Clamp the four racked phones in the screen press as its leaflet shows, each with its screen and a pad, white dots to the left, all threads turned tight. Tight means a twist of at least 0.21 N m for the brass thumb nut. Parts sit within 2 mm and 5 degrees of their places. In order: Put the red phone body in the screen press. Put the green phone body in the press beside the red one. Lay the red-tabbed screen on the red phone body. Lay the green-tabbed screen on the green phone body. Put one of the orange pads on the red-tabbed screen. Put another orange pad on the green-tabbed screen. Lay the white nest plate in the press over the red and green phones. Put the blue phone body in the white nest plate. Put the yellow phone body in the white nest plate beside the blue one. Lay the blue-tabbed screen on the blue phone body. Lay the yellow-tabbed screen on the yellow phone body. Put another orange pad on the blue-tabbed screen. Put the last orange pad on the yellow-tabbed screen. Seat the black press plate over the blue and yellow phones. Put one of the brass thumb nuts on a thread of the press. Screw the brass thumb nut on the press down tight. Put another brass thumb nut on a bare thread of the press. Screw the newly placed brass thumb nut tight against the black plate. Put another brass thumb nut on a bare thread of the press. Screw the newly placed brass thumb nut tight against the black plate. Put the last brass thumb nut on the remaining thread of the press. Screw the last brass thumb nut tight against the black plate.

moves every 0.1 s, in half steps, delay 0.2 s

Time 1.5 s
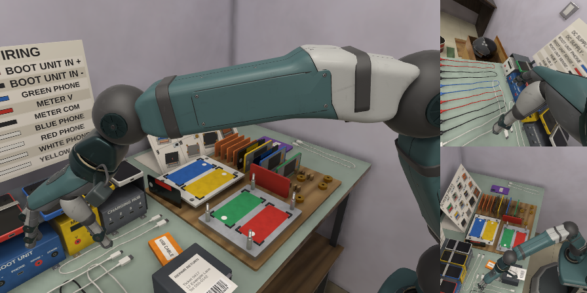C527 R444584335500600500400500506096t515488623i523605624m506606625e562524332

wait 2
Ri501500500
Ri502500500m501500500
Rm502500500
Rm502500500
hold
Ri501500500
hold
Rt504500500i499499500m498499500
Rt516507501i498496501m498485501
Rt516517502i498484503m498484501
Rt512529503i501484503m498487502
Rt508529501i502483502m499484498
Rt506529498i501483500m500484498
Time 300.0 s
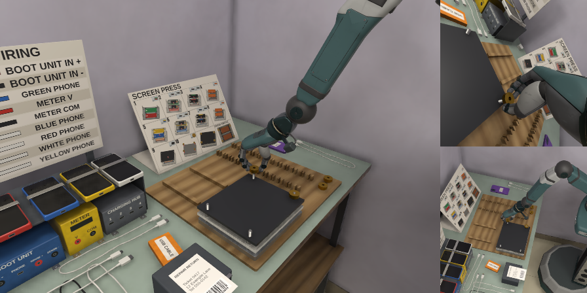C527 R529613438506599516406500535022t515526624i523563625m506562625e591483400

R500504504492514507500
R500504504490516507500
R500506502492512505500
R500508502
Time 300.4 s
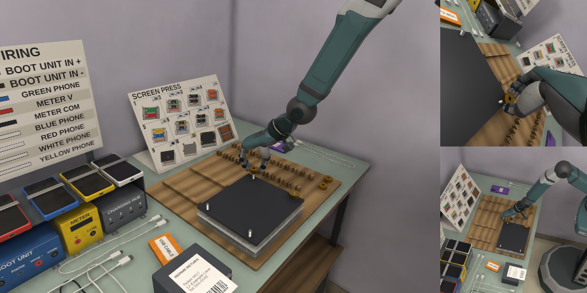C527 R529613438503599511409498541022t515526624i523563625m506562625e591484401

R500510502
R500512500
R500514500498502502500
R500514502496506502500t501509498
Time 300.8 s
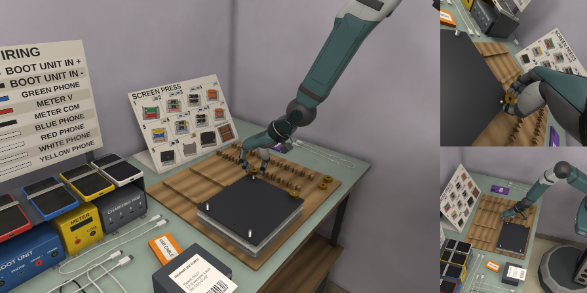C527 R529615438502600509411498545022t514526624i523563625m506562625e590485402

R502510504488516505500
R502504504481530509500
R502502506475540514500t501511498i500494499
R504504506475544518500t502512497m500496498
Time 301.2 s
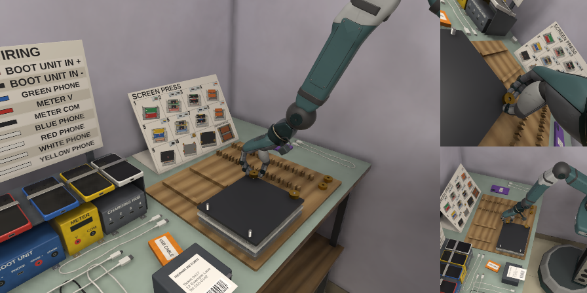C527 R530617438500600503415499552022t514525624i523563625m506561625e589487403

R506504506477544522500t503514497i499494498
R506504504480542523500
R506504504482540525500i499494498m500496499
R506504502484536525500
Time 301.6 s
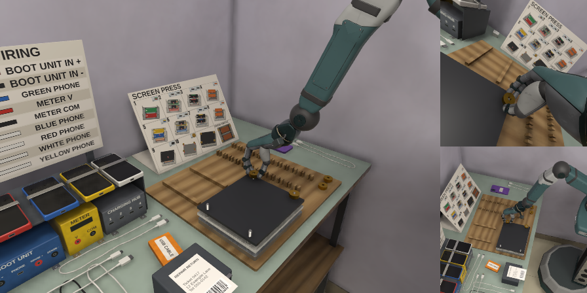C527 R530618439485598488435500576021t514525624i524562625m506561624e590487404

R506504502487526519500
hold
hold
R500502500500500502500
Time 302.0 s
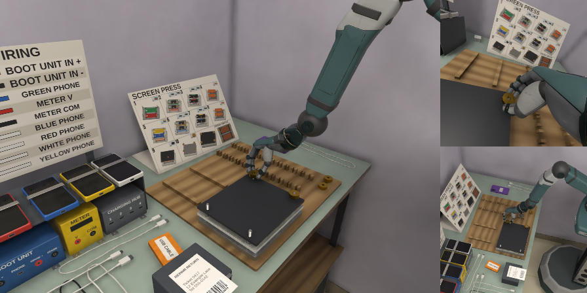C527 R531618439468593482453500588021t515526624i524563625m506561625e590488405

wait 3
Rt501507499i499496499m500498500
Rt500499500i500499500m500499500
Rt500498500i500502500m500502500
Rt500496500i500504500m500504500
Rt500492500i500511500m500513500
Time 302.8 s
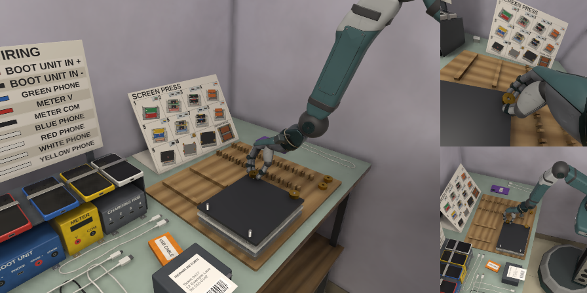C527 R531618439467593483453500588023t514524624i524563625m506561625e590488406

R500500500500500500500t501493500
Rt501498500
hold
Rt500502500
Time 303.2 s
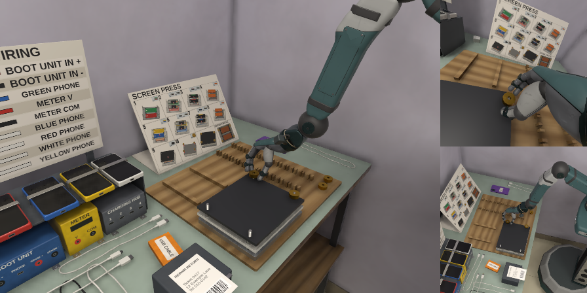C527 R531618439467593483453500588041t515517624i524573626m507573625e590488406

R498500500500498498500
R498500498506488494500
R494498498515474483500
R492498497522458474500
R490498497528448470500
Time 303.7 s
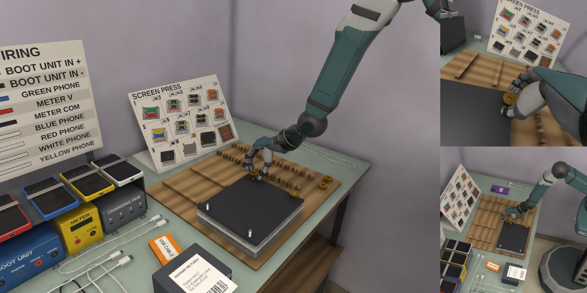C527 R530618439469594483451500587041t515519624i524574626m507575625e590488405

R490498495528448470500
R492498495524454474500
R494500494517466483500
R498500498507484491500
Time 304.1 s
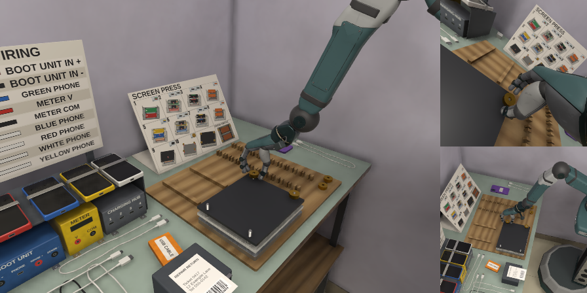C527 R530618439492600495425498566041t515519624i524575626m507575625e589487404

hold
R500498500500500500500
hold
R490500499500498500500
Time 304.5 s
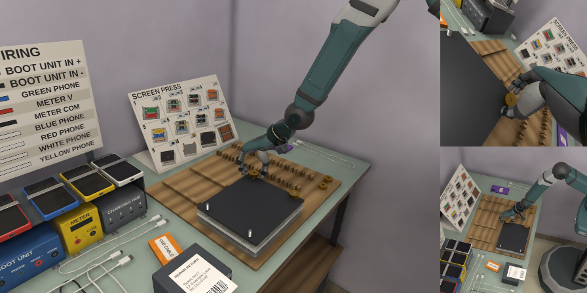C527 R529618438501600502415500553041t515519624i524575626m507575625e589487403

R472500496500496500500
R462500497
R462500501500498500500
R467498510t501506500
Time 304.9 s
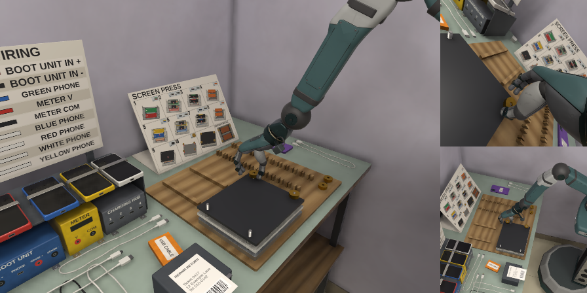C527 R526618438501600502414500552044t514515625i524575626m507575625e588488402

R471498520t500509499
R482500527500502502500t498511499
R496502532500504500500t495509499
R508500532500506500500t493507499
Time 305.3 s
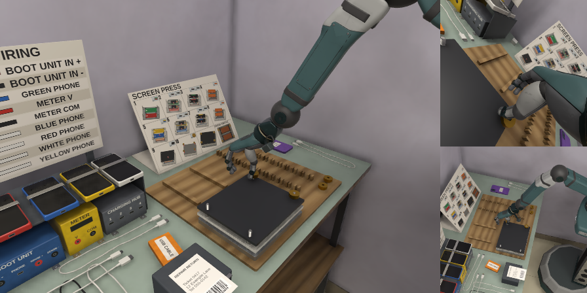C527 R520618440501600501414500551043t520516625i524575626m507575625e586491402

R520500527500506500500t492502500
R529502514t494499500
R530500504502504500500t500496501
R530500492500502500500t502494501
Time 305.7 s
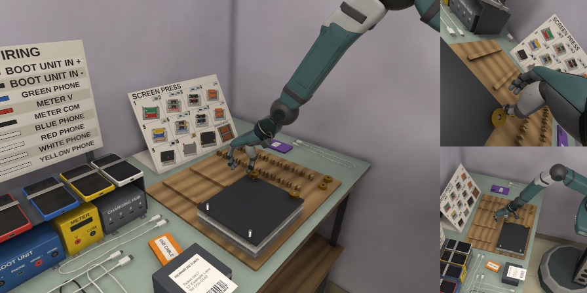C527 R522618446501600501416500555035t514525624i524575626m507575625e587492405

R525500482500500500500t503493501
R516502473500498500500t504492501
R506502468500496500500t505491501
R492500468500494500500t508493501
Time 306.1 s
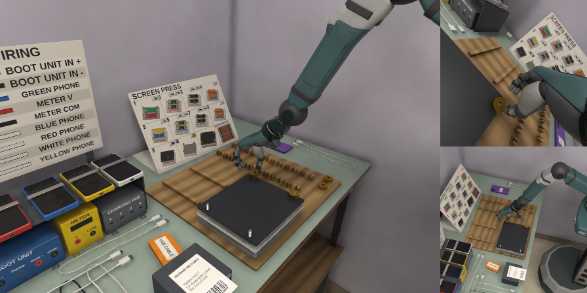C527 R527618444501600502417500555036t511524624i524575626m507575625e589489405

R478500471500494500500t509498500
R471500484500494500500t507502500
R468500496t505505500
R472500508t502505500
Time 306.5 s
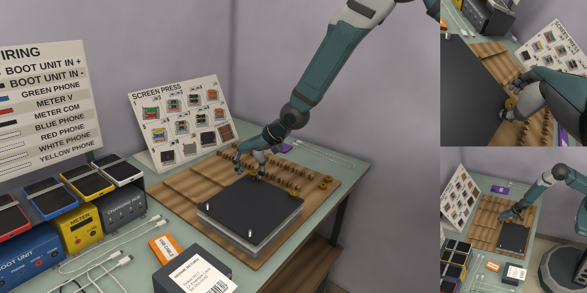C527 R525618438501600502414500552047t516512625i524575626m507575625e588489403

R475500518t500506499
R486500527500504500500t498506499
R496500530t496505499
R508500530500506500500t494504500
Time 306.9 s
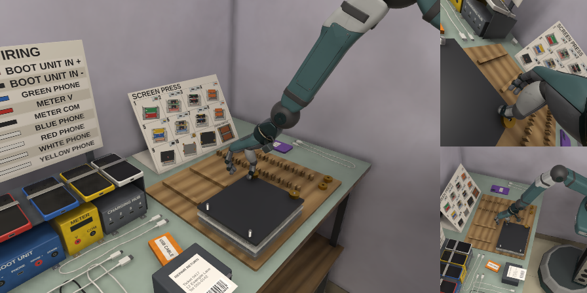C527 R520618440501600502414500551042t521517624i524575626m507575625e586491402

R520500525500506500500t492501500
R529502516500506500500t492498500
R534502504t493496501
R531502490t495494501
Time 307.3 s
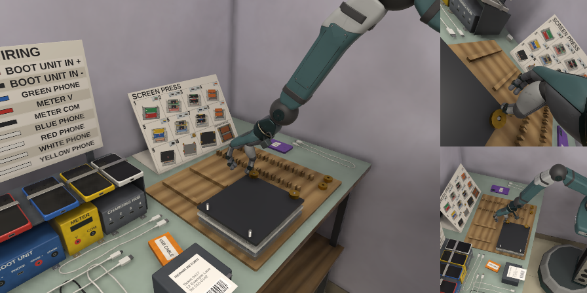C527 R521618446501600501416500555034t518525623i524575626m507575625e587492405

R527502480t498492501
R518504473500498500500t501492501
R506502468500494500500t503492501
R494500466500494500500t505494501
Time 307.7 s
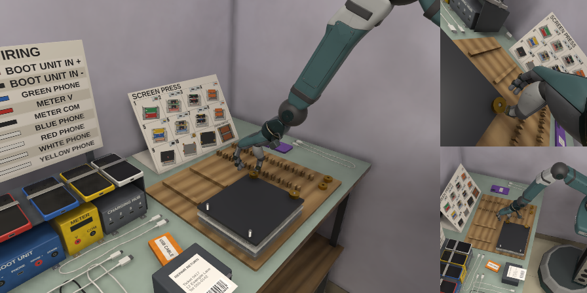C527 R527618444501600501417500556037t510523624i524575626m507575625e589490405

R482500471500494500500t507497501
R473500482500494500500t508501500
R468500494t508504500
R468500506t506508500
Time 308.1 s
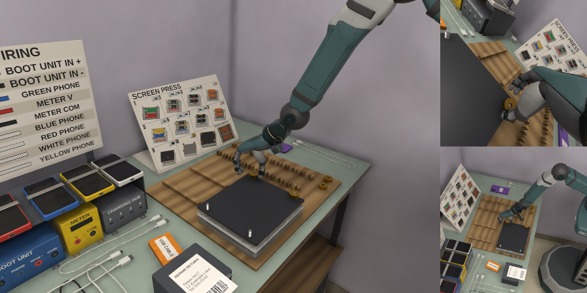C527 R525618438501600502415500552048t511511625i524575626m507575625e588489403

R473500518t503510499
R484500527500502500500t500511499
R496500532500504500500t497510499
R508500532500506500500t495507499
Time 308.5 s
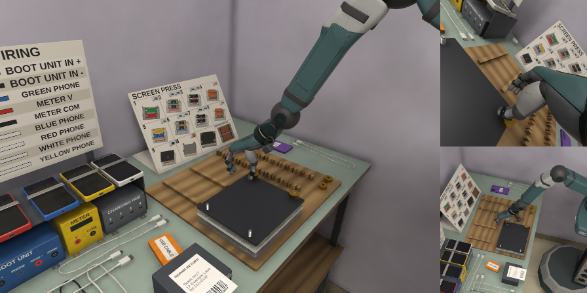C527 R520619440501600502414500551044t521515625i524575626m507575625e586491402

R520500525500506500500t493503500
R529502514500506500500t493499500
R532502504t495497501
R530502492t496494501
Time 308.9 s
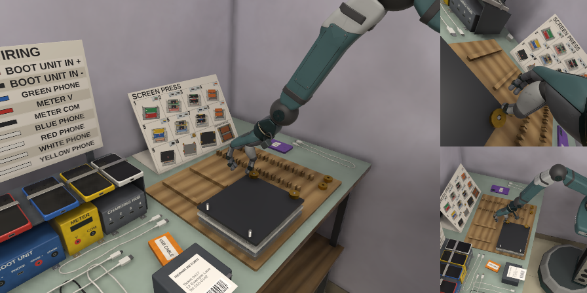C527 R522618446501600501416500555034t517526623i524575626m507575625e587492405

R525502480t497492501
R518502471500498500500t500491501
R506502466500496500500t502490501
R492500468500494500500t504492501
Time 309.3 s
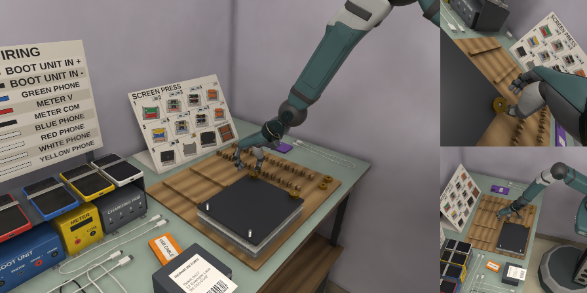C527 R527619444501600501417500556035t511524624i524575626m507575625e589490405

R480500473500494500500t507496501
R473500484500494500500t508500501
R468500494t507504500
R468498506t505507500
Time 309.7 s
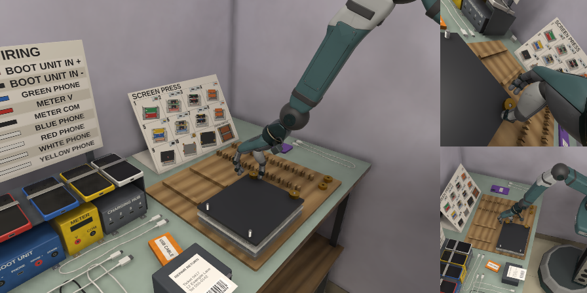C527 R525619438501600501415500552048t512512625i524575626m507575625e588489403

R473498518t503510499
R482500527500502502500t500511499
R494500532500504502500t497510499
R506500532500506500500t494507499
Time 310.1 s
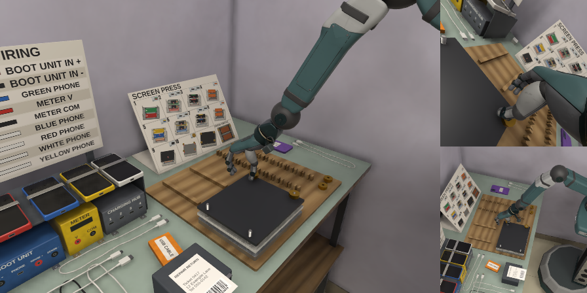C527 R520619440501600501414500551045t521515625i524575626m507575625e586491402

R518500527500504500500t493503500
R527502516500504500500t492499500
R532502504t493496501
R528502496500502500500t495494501
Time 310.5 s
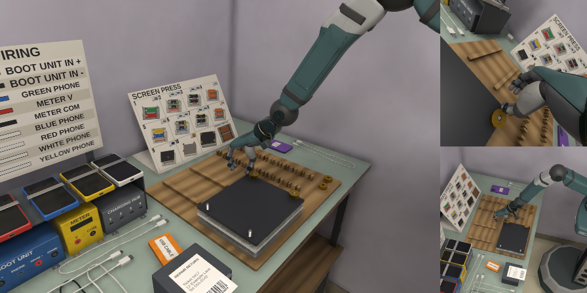C527 R522619446501600501416500555033t518526623i524575626m507575625e587492405

Rt497492501
Rt500491501
Rt501491501
R502500500t502492501
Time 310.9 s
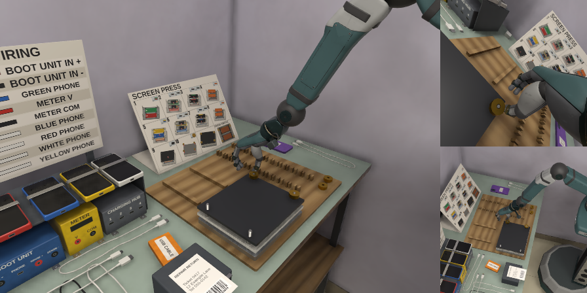C527 R526619446501600501417500556035t511524624i524575626m507575625e588491406

Rt503493501
R502500498t504495500
R507500489t504496500
R513500479500498500500t505497500
